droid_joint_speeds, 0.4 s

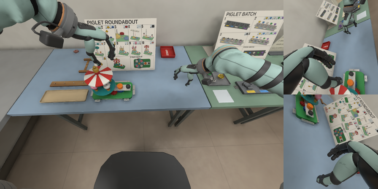R joints 61 72 -48 114 96 -65 27, 513 -194 123, 0 0 -100, 70 71 0, 51, tips 13 8 105, 20 71 105, 5 71 106. L joints 89 74 -43 124 119 -90 57, 443 128 305, 0 0 -100, -71 70 0, 32, tips 13 -17 104, 20 -61 105, 6 -62 105. Torso joints 192. Base. Head 1 46. Camera 170 2 518, 54 1 -84, 2 -100 0

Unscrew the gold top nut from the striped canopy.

[-0.02, 0.01, 0.01, -0.02, 0.02, 0.02, -0.04, 0.37, 0.000, 0.000, 0.000, 0.000, 0.000, 0.000, 0.000, 0.000, 0.000, 0.03, -0.04, -0.03, -0.02, -0.01, -0.02, 0.03, 0.60, 0.000, 0.000, 0.000, 0.000, 0.000, 0.000, 0.000, 0.000, 0.000, 0.000, -0.040, 0.211, -0.001, 0.00, 0.00]
